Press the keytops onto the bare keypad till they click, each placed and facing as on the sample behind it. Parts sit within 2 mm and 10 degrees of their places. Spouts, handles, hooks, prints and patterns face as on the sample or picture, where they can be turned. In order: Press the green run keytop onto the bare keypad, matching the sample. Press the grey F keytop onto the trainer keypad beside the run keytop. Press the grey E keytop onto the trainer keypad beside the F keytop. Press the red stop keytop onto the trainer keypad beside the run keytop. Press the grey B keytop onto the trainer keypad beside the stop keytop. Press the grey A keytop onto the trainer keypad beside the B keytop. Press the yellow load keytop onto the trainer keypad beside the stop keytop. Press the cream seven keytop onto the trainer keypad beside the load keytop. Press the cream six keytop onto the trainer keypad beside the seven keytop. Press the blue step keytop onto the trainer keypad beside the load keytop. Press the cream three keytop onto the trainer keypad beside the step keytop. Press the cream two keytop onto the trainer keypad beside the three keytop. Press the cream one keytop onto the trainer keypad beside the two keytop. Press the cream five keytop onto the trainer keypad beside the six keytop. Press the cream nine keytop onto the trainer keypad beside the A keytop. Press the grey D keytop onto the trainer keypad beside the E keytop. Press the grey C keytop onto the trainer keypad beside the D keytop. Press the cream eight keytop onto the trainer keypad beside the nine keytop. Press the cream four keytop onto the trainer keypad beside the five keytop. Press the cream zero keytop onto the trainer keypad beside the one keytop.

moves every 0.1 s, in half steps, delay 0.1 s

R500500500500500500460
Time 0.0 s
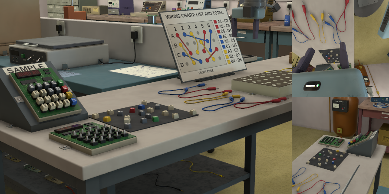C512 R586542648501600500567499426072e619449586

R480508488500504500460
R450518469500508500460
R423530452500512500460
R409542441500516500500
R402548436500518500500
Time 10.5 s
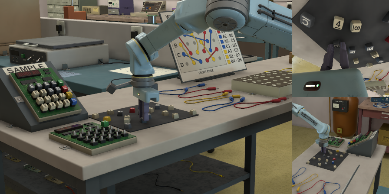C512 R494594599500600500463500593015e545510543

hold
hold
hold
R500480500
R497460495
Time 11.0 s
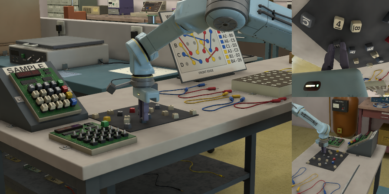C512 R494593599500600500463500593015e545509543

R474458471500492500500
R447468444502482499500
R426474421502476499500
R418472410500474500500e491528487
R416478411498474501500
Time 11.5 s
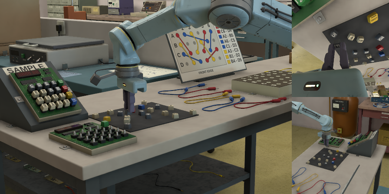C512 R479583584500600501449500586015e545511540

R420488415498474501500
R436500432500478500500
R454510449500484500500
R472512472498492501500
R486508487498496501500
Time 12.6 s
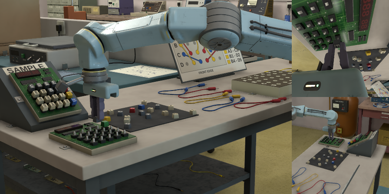C512 R462584567500600500434500575015e540522544

R500524500
R500524500
R497530499
R496542500
R496550500
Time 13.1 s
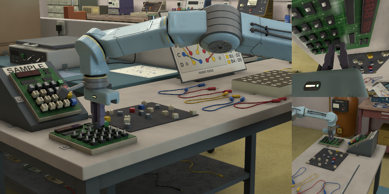C512 R463588567499600500435500576015e540524544

hold
R496526502
R498502501
R498496501
hold
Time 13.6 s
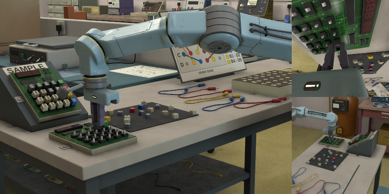C512 R463588567500600499435501576015e540524544

hold
R498496501500500500510
R498496501500500500509
hold
hold
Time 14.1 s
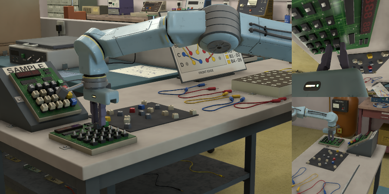C512 R462588567500600500435500576024e540524544

R501492502
R501476502
R507472510500484500500
R516484528501454502500
R526494543501428502500
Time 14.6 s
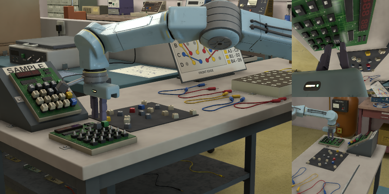C512 R464583569500600500427500569024e541518544

R533498551502414499500e512458514
R534500552502408499500e511460521
R535504554500404500500
R536504558500402500500
R537504560503400501500
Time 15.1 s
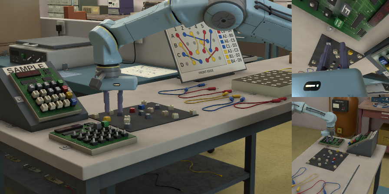C512 R473583583500600500400500491024e545506552

R536506558503398501500
R536508558502400499500
R537512560502400499500
R537512560500398500500
R537514560500396500500
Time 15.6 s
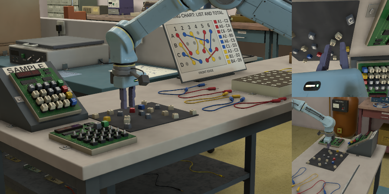C512 R482586597500600500443500418024e548497564

R538516561501396502500
R538516557501400502500
R531514547502416499500
R523514536502438499500
R514510522500462500500
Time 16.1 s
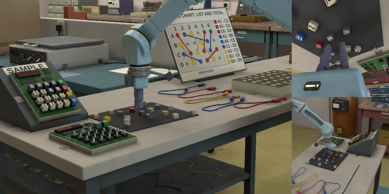C512 R492590612500600500532500405024e553492583

R505504511500482500500
R502502504500494500500
hold
hold
hold
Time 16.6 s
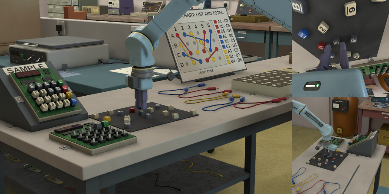C512 R494591616500600500549500413024e554491587

R502508499
R503516501500502500500
R501516502
R501512502500500500476
hold
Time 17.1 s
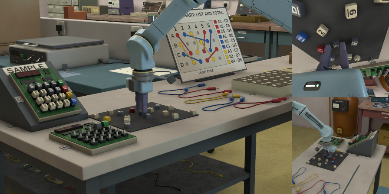C512 R495594616500600500549500413024e553492587

R499502503
hold
hold
hold
hold
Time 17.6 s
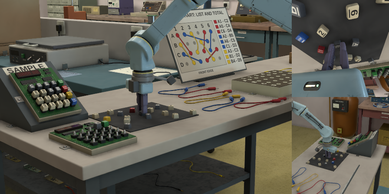C512 R495594616500600500549500413015e553493587

hold
R500478500
R498460496500506500500
R486462478500532500500
R472478458500562500500
R459484442500586500500e477516429
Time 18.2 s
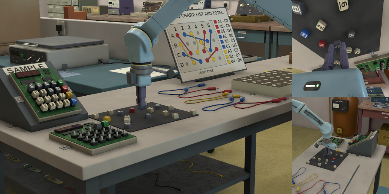C512 R492587613500600500533500406015e554490585

R456484435499600498500
R454486432499604498500
R456490432500602500500
R457492434500600500500
R457492434497600499500
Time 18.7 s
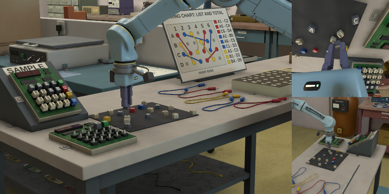C512 R479583594500600501435501424015e547499561

R456492437498600501500
R456488437500600500500
R459490438499596498500
R460496440497594499500
R460500440498592501500
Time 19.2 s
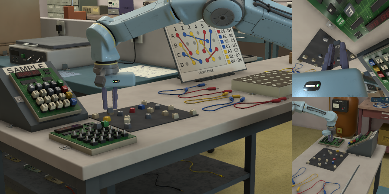C512 R468581578501600500400501498015e543509551

R461502441500590500500
R463502445500586500500
R471508456498570501500
R479512468498554501500
R486510482500532500500
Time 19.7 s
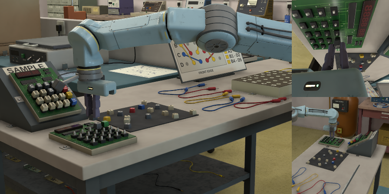C512 R458583563500600500430500571015e538526548

R492506493500514500500
hold
R500502500
hold
hold
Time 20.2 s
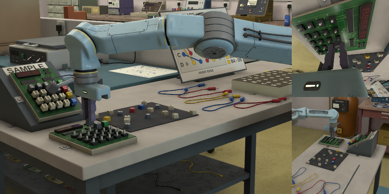C512 R457584562500600500434500575015e538528549

hold
R500508500
R500518500500502500500
R500524500
R500524500
R497532499
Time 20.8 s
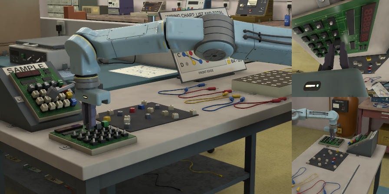C512 R457587562500600500435500576015e538529548

R496542500
R496550500
hold
R497526499
R498502501
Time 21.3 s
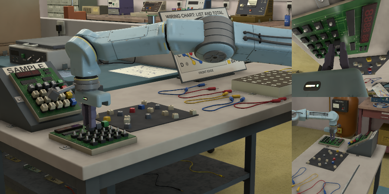C512 R457588562500600500435500576014e537531550

R500496500
hold
hold
R500496500500500500510
R500496500500500500509
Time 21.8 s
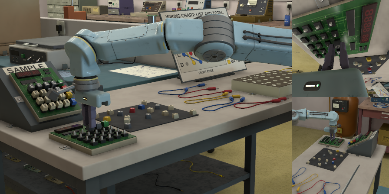C512 R457588562500600500435500576015e538530549

hold
hold
R500496500
R500484500
R503472505500498500500
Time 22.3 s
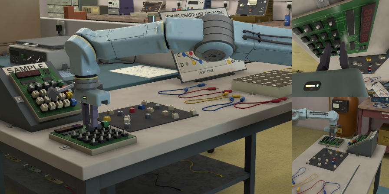C512 R457587562500600500435500576024e538529549

R514476536500488500500e507472496
R524488569498478501500e509462500
R535500594500470500500
R541504611500464500500
R543506615500462500500
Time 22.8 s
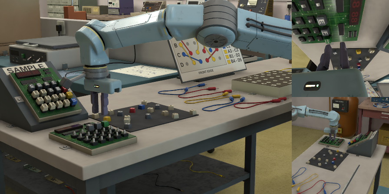C512 R465583582500600500419500559024e540518552

R542510618501462502500
R544514617501462502500
R543518615502464499500
R541520611502464499500
R538522604502466499500
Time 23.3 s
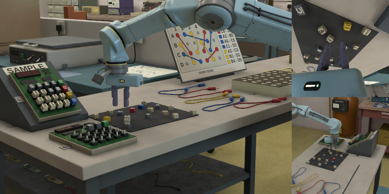C512 R476587610500600500405500530024e541512564

R532518585500472500500
R522516561500480500500
R512510537500488500500
R506506515
hold
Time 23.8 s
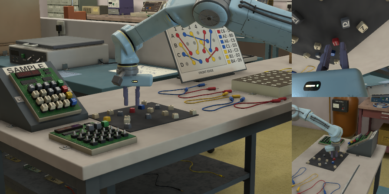C512 R483591628500600499401500510024e542511578

hold
R500500500
hold
R500502500
R500508500500498500500
R501514497
R501516497
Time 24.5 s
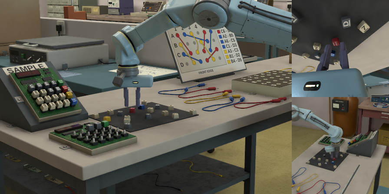C512 R483592628500600500400500510024e542512578

R499512498500500500476
R502506499e496508493
R503502501e498504492
Re500500496
hold
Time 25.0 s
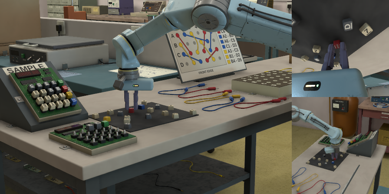C512 R483594628500600500400500510015e541513577

hold
hold
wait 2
R500478500
R499460494500502500500
R494460458500514500500
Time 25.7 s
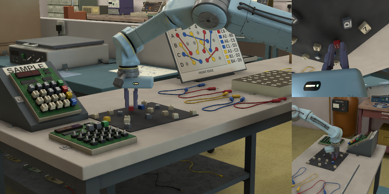C512 R483591628500600500400500510015e541512577

R486470420500528500500
R478476388502538499500
R477480372499544498500
R475486364499546498500
R475488364500546500500
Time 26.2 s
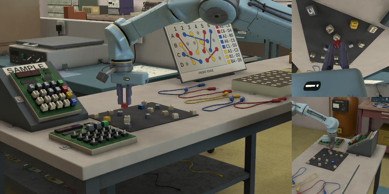C512 R477583597500600500411500545015e543508554

R477490368500546500500
R479490376498542501500
R482500404498534501500
R487508430500526500500
R492512459499516498500
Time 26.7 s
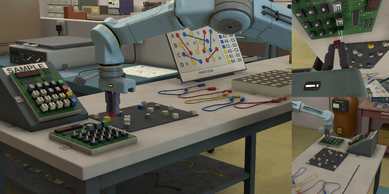C512 R472582569500600500431500572015e545512538

R497508481
R500504496
R499502498
hold
hold
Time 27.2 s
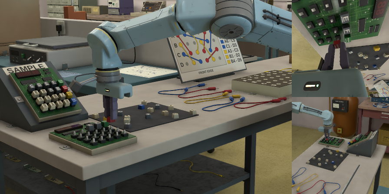C512 R471584565500600500434500575015e545514535

R500510500
R499520498
R499522498
R500522500
R500530500
